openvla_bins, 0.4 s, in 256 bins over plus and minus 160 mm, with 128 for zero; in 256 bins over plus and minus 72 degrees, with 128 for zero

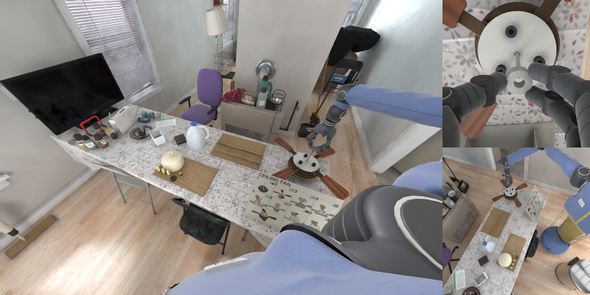R 604 -5 969, 1 70 71, 85 37 -37, 21, tips 0 -21 176, 15 22 178, -15 22 178. Base. Head -23 46. Camera 1700, -1 -69 -72

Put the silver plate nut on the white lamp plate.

128 139 139 128 128 128 10 128 128 128 128 128 128 128 128 128 128 128 128 128 128
